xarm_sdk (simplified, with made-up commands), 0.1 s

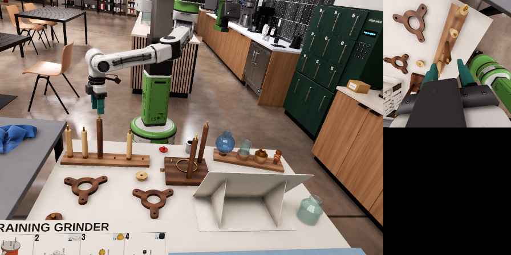R 683 -510 290, 0 0 -100, -96 -29 0, 50. Base. Camera 1796 -602 818, -79 41 -47, 39 91 15
arm.set_servo_cartesian([682.6, -510.0, 290.2, -179.7, 0.1, -73.3])
arm.set_gripper_position(452)
base.move(0.0, 0.0, 0.0)

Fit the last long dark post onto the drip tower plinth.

arm.set_servo_cartesian([681.3, -507.7, 284.8, -179.7, 0.1, -73.4])
base.move(0.0, 0.1, 0.0)
